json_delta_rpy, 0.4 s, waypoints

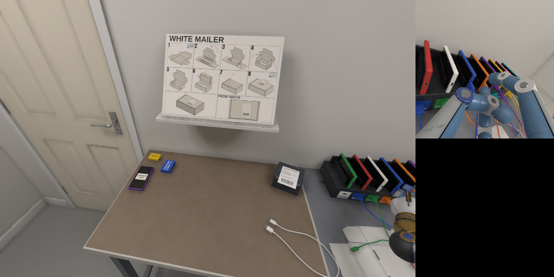R 545 -453 198, 84 -55 -1, -55 -84 -1, 23, tips 0 28 102, 13 8 147, -13 8 147. Base. Camera 26 165 721, 79 13 -60, 17 -99 0

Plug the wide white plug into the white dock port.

{"arm": {"position": {"x": 38.9, "y": 146.0, "z": -24.3}, "rotation": {"roll": 19.9, "pitch": -1.1, "yaw": 24.6}, "thumb": {"thumb_x": 0.0, "thumb_y": -0.1, "thumb_z": -0.5}, "index": {"index_x": 0.0, "index_y": -0.1, "index_z": 0.0}, "middle": {"middle_x": 0.1, "middle_y": -0.1, "middle_z": 0.0}}, "base": {"forward": 0.1, "left": 0.0, "turn_left": 0.0}}
